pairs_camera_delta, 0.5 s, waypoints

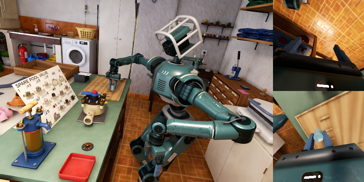R -201 -34 1388, -13 92 38, -97 -20 16, 29. L 69 330 758, -12 92 38, 27 40 -88, 110. Base. Camera 1437, 12 -92 -38

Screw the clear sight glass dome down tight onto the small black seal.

R: position x=-19 y=-30 z=-66 rotation rx=+4.8 ry=-36.8 rz=-15.4 grip=-12 | L: position x=+0 y=-1 z=+0 | base forward=+0 left=+1 turn_left=+0.0
